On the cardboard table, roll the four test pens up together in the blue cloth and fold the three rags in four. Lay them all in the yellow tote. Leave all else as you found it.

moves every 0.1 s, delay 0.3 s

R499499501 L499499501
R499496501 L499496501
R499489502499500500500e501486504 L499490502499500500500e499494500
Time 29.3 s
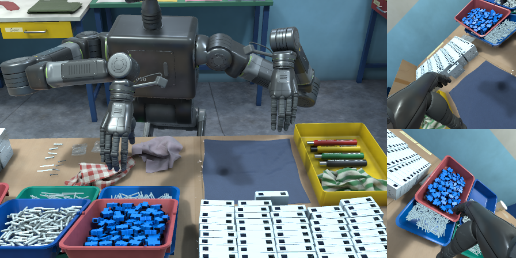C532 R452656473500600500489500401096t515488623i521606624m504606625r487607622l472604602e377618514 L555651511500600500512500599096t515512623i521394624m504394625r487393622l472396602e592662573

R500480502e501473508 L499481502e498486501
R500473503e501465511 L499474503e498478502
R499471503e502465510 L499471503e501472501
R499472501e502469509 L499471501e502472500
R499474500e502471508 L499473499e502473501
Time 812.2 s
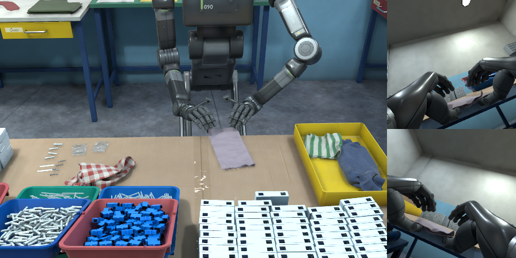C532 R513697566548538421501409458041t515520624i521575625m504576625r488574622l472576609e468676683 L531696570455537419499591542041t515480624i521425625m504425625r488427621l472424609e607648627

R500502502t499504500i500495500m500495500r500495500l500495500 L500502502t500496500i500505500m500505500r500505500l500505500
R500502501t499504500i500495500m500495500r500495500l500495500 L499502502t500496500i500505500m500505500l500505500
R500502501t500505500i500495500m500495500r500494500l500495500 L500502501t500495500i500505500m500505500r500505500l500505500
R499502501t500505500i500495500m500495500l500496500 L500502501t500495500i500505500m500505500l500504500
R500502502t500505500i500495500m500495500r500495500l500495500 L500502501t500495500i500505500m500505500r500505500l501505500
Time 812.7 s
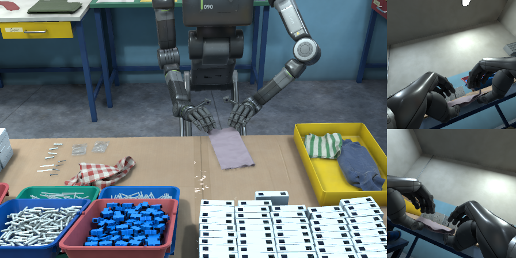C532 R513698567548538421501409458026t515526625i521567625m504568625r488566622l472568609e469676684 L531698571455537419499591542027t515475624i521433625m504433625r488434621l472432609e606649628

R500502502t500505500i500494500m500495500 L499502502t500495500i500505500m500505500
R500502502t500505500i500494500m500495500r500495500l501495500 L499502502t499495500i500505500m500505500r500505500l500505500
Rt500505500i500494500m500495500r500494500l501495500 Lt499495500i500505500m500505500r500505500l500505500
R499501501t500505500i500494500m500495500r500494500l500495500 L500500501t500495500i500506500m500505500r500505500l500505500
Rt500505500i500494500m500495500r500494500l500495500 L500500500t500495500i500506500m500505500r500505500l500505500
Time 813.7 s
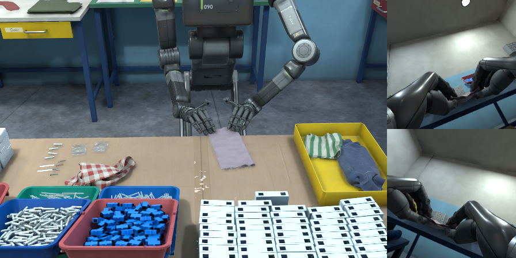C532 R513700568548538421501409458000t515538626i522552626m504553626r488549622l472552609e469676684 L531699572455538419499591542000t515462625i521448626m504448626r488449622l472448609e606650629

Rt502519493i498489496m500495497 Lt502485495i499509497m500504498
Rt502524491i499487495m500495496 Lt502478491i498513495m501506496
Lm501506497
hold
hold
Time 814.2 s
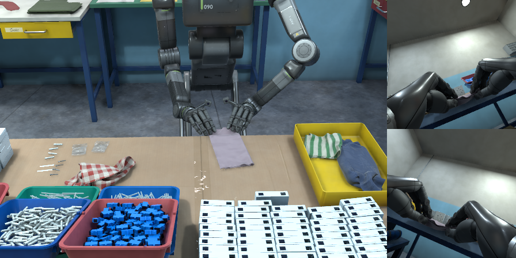C532 R513700568548538421501409458000t514538626i521551626m503551626r488546622l472549609e469676684 L530699572455537419499591542000t514461626i522449626m504450626r488453622l472451609e606650629

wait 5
R501494505504500500500 L501494504504500500500
R502488511508501500500 L502489508508500500500e515489496
R502486514509501500500e498498524 L503486510509499500500e518486496
R502487514509500500500e499497522 L502488511509500500500
R502487513509500500500e496496519 L502488510509500500500
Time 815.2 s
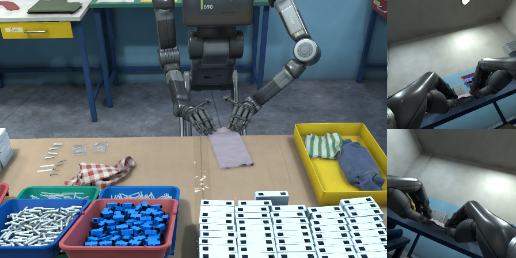C532 R513698570548542423501412453000t514539625i524550626m503551625r488546622l472549609e468676688 L531697573455542421499588547000t514461625i521449626m504449626r488453622l472451609e609647628

R502487513509500500500e491496516 L503487509509500500500
R502488513509500501500e487497513 L502487510509500501500
R502488512508500501500 L502489509508500501500
R501492508505500500500 L502493506505500500500
hold
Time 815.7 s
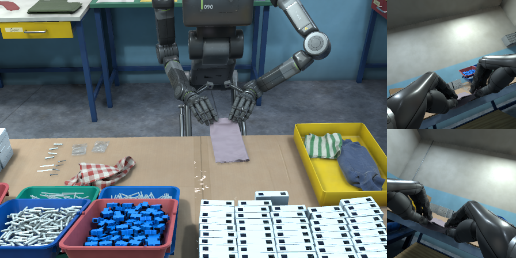C532 R514692578547554430501420439000t514539625i524550626m503551625r488546622l472549609e465674697 L532692579455554428499580561000t514461625i521449626m504449626r488453622l472451609e617641628

hold
hold
hold
R501497503502500500500 L500496502503500500500
R501494506505500500500 L500494505505500501500
R501495506 L500494504504500501500
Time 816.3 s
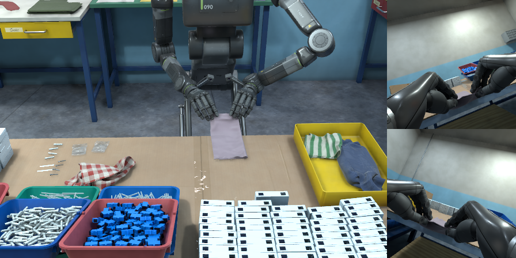C532 R515690580547557433501423436000t514539625i524550626m503551625r488546622l472549609e462674698 L533690581456557431499577564000t514461625i521449626m504449626r488453622l472451609e619640628

hold
hold
hold
hold
hold
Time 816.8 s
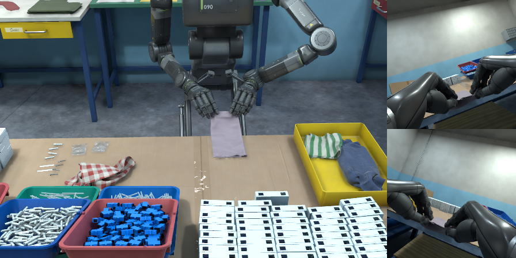C532 R515689582547560435501426433000t514539625i524550626m503551625r488546622l472549609e459673699 L533688583455560434498574568000t514461625i521449626m504449626r488453622l472451609e621638628

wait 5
R499499499
hold
hold
R500499500
R500498500499500500500
hold
hold
hold
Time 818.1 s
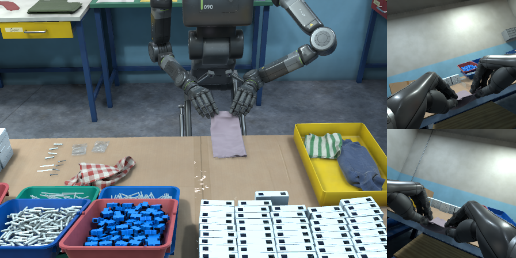C532 R515688582547559435501426433000t514539625i524550626m503551625r488546622l472549609e459673699 L533688582455560434498574568000t514461625i521449626m504449626r488453622l472451609e621638628

R500499499
R500498500
hold
R500499500499500499500
hold
R500500500500500500500
hold
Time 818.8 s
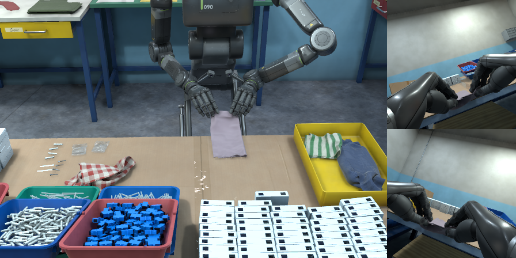C532 R515688582547559435501425433000t514539625i524550626m503551625r488546622l472549609e459673699 L533688583455560434498574568000t514461625i521449626m504449626r488453622l472451609e621638628

R500500500
hold
R500500500
R500501500
R500501500501499500500
hold
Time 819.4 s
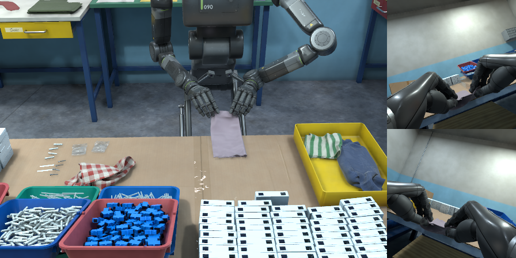C532 R516688582548558434501425434000t514539625i524550626m503551625r488546622l472549609e460673699 L533688583455560434498574568000t514461625i521449626m504449626r488453622l472451609e621638628

hold
R499500500500501500500
hold
R499500500
R499500499
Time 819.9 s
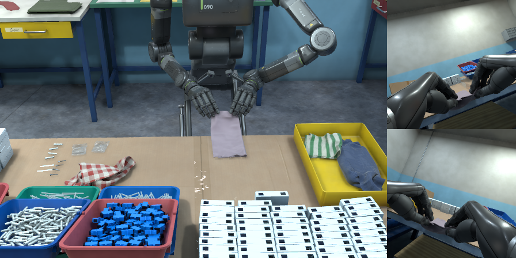C532 R516688582548559435501426433000t514539625i524550626m503551625r488546622l472549609e459673699 L533688582455560434498574568000t514461625i521449626m504449626r488453622l472451609e621638628

hold
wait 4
R500500500501500500500
hold
R499499499500500500500
R499499499
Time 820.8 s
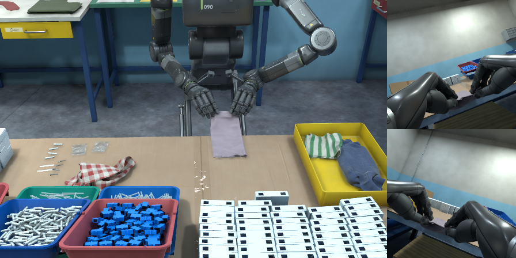C532 R516688582548559435501426433000t514539625i524550626m503551625r488546622l472549609e459673699 L533688583455560434498574568000t514461625i521449626m504449626r488453622l472451609e621638628

hold
R500499500
R501498500
R501498500499499500500
R500498500
R500498500
R501498501500500499500
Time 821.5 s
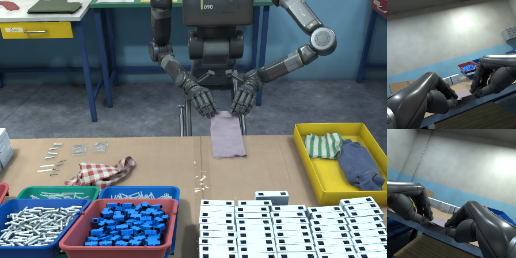C532 R516688582548559435501426433000t514539625i524550626m503551625r488546622l472549609e459673699 L533688583455560434498574568000t514461625i521449626m504449626r488453622l472451609e621638628

R501498501500499499500
R501498501
R501498500499499500500
R501498500
R501499501500499500500e501500500
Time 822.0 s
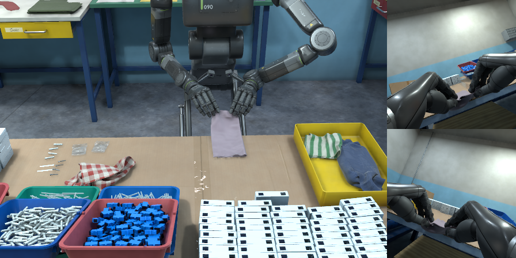C532 R516687582549558435501425434000t514539625i524550626m503551625r488546622l472549609e458673699 L533688583455560434498574568000t514461625i521449626m504449626r488453622l472451609e621638628

R502499501e500500500
R501500501501498500500e500501500
R501500501e500501500
Re500501500
R501501501502499500500e500501500
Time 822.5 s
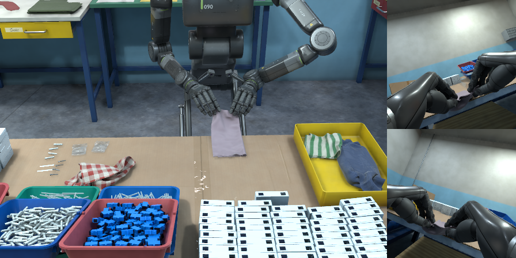C532 R517686583550558435502425434000t514539625i524550626m503551625r488546622l472549609e458673699 L533689582455560434498574568000t514461625i521449626m504449626r488453622l472451609e621638628

R501500501e499500500
R500501501502500500500e499500500
R499501500502500500500e499501500
R499501500e499501500
R499501499501500501500e499500500
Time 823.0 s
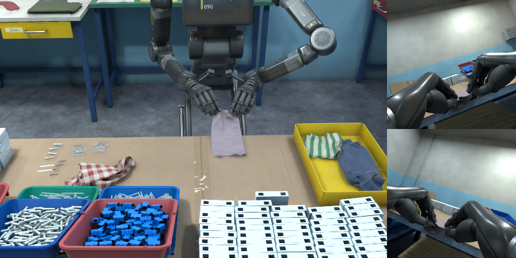C532 R518687584551559437504426433000t514539625i524550626m503551625r488546622l472549609e458673699 L533688583455560434498574568000t514461625i521449626m504449626r488453622l472451609e621638628

R499501499501501501500
R498500499e500500500
R498501499501501500500e498500500
R498500499501501500500e497500499
R498500499e499500500
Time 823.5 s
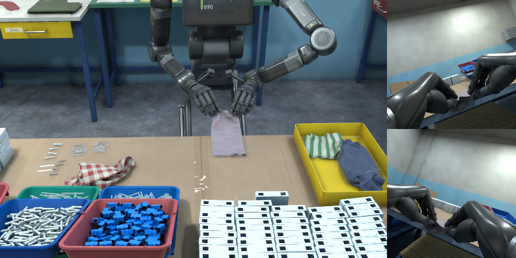C532 R517688583550561438504427432000t514539625i524550626m503551625r488546622l472549609e458673699 L533688582455560434498574568000t514461625i521449626m504449626r488453622l472451609e621638628

R498500499501501500500
R498499499e500500500
R498499499500501500500e499500500
R498499499e499500500
R499499499500501500500e500500500
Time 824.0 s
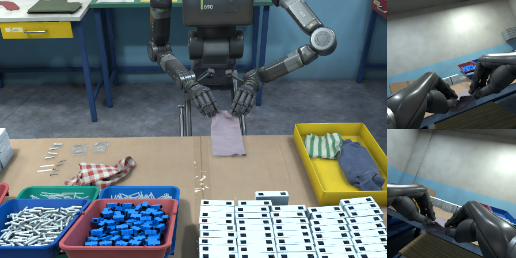C532 R516688583548562438503428430000t514539625i524550626m503551625r488546622l472549609e458673699 L533688583455560434498574568000t514461625i521449626m504449626r488453622l472451609e621639628

R499499499
R499499499500501500500
hold
hold
hold
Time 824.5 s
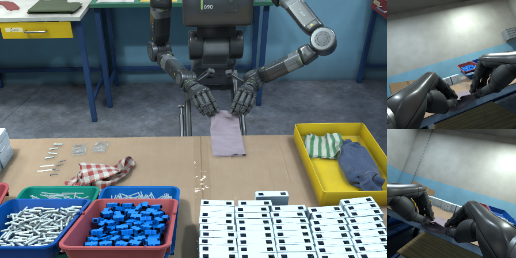C532 R516688583547562437502428430000t514539625i524550626m503551625r488546622l472549609e458673699 L533688582455560434498574568000t514461625i521449626m504449626r488453622l472451609e621638628

R499496501502500500500e493499498 L500495502503500500500
R499492503505500500500 L500491504506500500500
R499488505506500500500 L501488505507500500500
R500489505506500500500 L500488506507500500500
R500489505506500500500 L501488505507500500500
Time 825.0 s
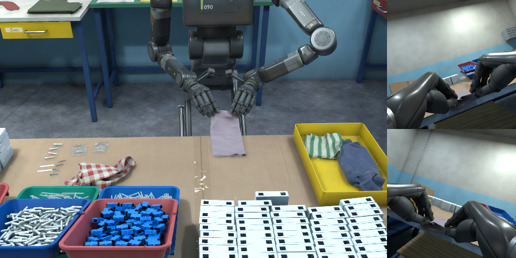C532 R516687583547563438502429429000t514539625i524550626m503551625r488546622l472549609e456673699 L533687583455562435498572570000t514461625i521449626m504449626r488453622l472451609e622637628

R500490505506500500500 L500488505507501500500
R500490504506500500500 L500489505507501500500
R500490504506500500500 L500489505506500500500
L500492503504500500500
R499497501
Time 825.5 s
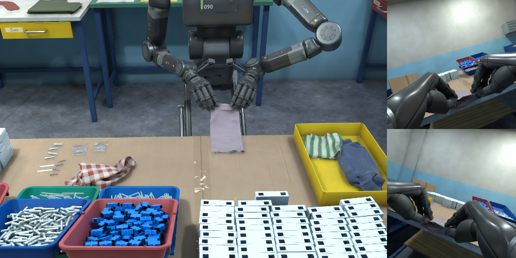C532 R516682586547569445501437422000t514539625i524550626m503551625r488546622l472549609e451673697 L533682586455569444499563578000t514461625i521449626m504449626r488453622l472451609e626632628

hold
L500500500
hold
hold
hold
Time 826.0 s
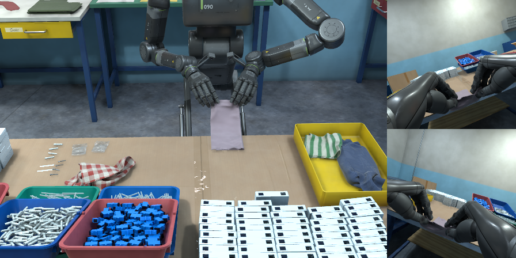C532 R516680587547571448501441419000t514539625i524550626m503551625r488546622l472549609e450672696 L534680588455572447499559581000t514461625i521449626m504449626r488453622l472451609e627631628

R500493491507500500500 L500494491506500500500e502487493
R501488483513500501500 L501488483513500500500e504475488
R501485477516500501500 L500484477516500500500
R500488477516500501500 L500487477516500500500
R500488477516499501500 L501489477516500501500
R500491477517499501500 L501492477516500501500
R501494476517500501500 L501494476517500500500e496470487
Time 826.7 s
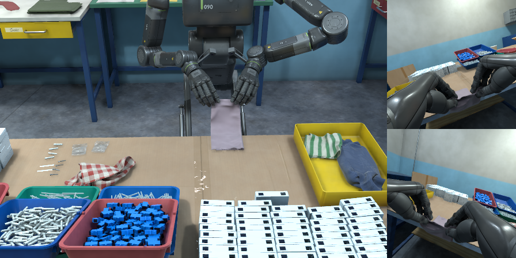C532 R516676581547579461501456410000t514539625i524550626m503551625r488546622l472549609e448674679 L534676582455580460499544590000t514461625i521449626m504449626r488453622l472451609e629621624

R501497476516501501500 L500496476517500500500e492470485
R500499475516500501500 L500499476516500500500e491472486
R500502476515500500500 L501503477515500500500e489477487
R500504476515500500500i496489496e501486461 L501505477515500500500
R500508478514500501500e495483462 L500507479515500500500
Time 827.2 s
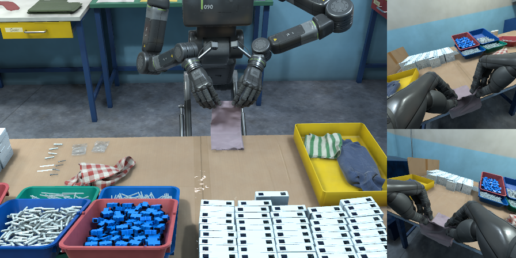C532 R516674569546588489502486401000t514539625i524550626m503551625r488546622l472549609e451671655 L534673569454588487498514599000t514461625i521449626m504449626r488453622l472451609e627607617

R498509478513500501500e498483466 L500509479514500500500
R499511480513500500500e506486473 L500511480513499500500
R500513482512500500500e504486476 L501513482512499500500
R501514483511500501500e500484476 L501514483511500500500
R500515484510501501500e502485478 L501515483510500500500e478499489
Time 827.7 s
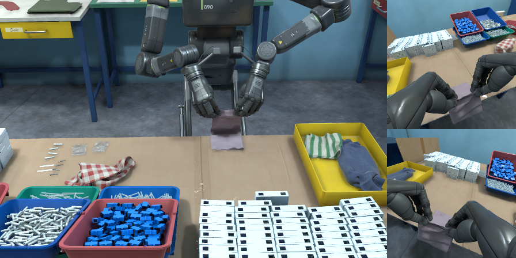C532 R516677559546588509503509400000t512539625i521551626m503551625r488546622l472549609e452664637 L534677559454588507499491600000t514461625i521449626m504449626r488453622l472451609e618597610

R500515485509501500500e503486481 L500515485510499500500e483510492
R500509491505500500500e502491488 L500510492
L500503498503500500500
R500499501500500500500
hold
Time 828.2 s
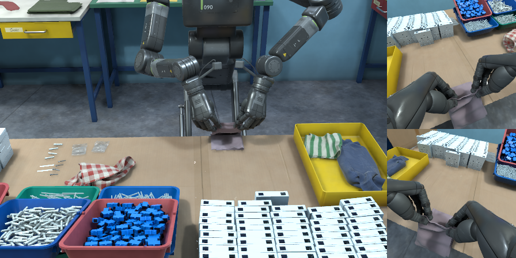C532 R516685550546585526502528404000t512539625i521551626m503551625r488546622l472549609e453657627 L534685550454585523497472596000t514461625i521449626m504449626r488453622l472451609e608597606

hold
hold
hold
hold
L500499502
L500499503
